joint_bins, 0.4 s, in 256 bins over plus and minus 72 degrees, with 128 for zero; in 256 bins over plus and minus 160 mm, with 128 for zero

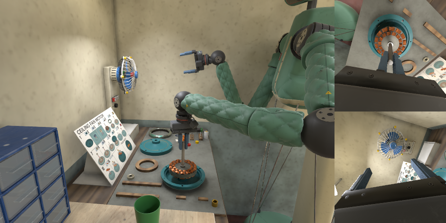R joints 19 -6 -27 134 -21 -76 78, 701 2 1346, 98 11 -17, -10 -42 -90, 110. L joints 16 66 -31 118 63 -90 -22, 590 453 1002, 0 0 -100, 87 50 0, 14. Torso joints 900. Base. Camera 401 1270 1403, 30 -92 -27, -95 -31 0

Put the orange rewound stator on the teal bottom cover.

128 128 128 128 128 128 128 255 127 127 127 126 126 130 127 1 128 128 128 128
